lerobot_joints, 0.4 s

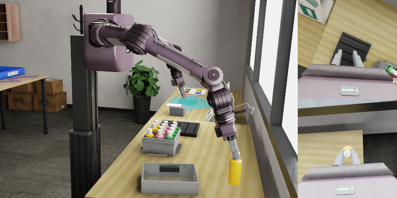R joints 91 43 -126 52 -40 16 -71, 667 -441 188, 34 1 -94, 3 -100 0, 23. L joints 98 93 -122 130 -57 -31 -42, 368 362 208, 32 10 -94, 33 -95 1, 35. Torso joints 929. Base. Camera 621 -1544 624, -23 95 -23, 97 24 2
{"right_j1.pos": 91.2, "right_j2.pos": 43.2, "right_j3.pos": -126.4, "right_j4.pos": 52.2, "right_j5.pos": -40.5, "right_j6.pos": 15.9, "right_j7.pos": -71.0, "right_grip.pos": 21, "left_j1.pos": 98.1, "left_j2.pos": 93.1, "left_j3.pos": -122.4, "left_j4.pos": 130.1, "left_j5.pos": -56.9, "left_j6.pos": -31.1, "left_j7.pos": -42.2, "left_grip.pos": 32, "t1.pos": 929.4, "forward.pos": 0.0, "left.pos": 0.0, "turn_left.pos": 0.0}

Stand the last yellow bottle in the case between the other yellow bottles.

{"right_j1.pos": 103.9, "right_j2.pos": 55.2, "right_j3.pos": -124.8, "right_j4.pos": 79.1, "right_j5.pos": -49.1, "right_j6.pos": 5.3, "right_j7.pos": -69.0, "right_grip.pos": 16, "left_j1.pos": 98.1, "left_j2.pos": 93.0, "left_j3.pos": -122.4, "left_j4.pos": 130.0, "left_j5.pos": -56.9, "left_j6.pos": -31.0, "left_j7.pos": -42.1, "left_grip.pos": 32, "t1.pos": 929.4, "forward.pos": -0.1, "left.pos": -0.1, "turn_left.pos": 0.0}
